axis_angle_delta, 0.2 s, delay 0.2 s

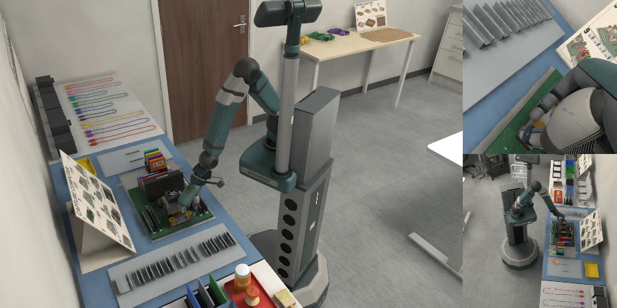R 164 475 51, 0 -1 -100, 24 97 -1, 4, tips 17 33 124, 16 59 125, 6 43 75. Base. Camera -608 1210 1064, 50 -65 -57, -80 -61 -1

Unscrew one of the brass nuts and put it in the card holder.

position: 2.3 -1.0 0.0; rotation: 0.10 -0.05 -0.99 2.8; gripper: 0.6; thumb: -0.4 0.0 0.0; index: -0.1 0.3 0.1; middle: 0.0 0.0 0.0
base: 0.0 0.0 0.0
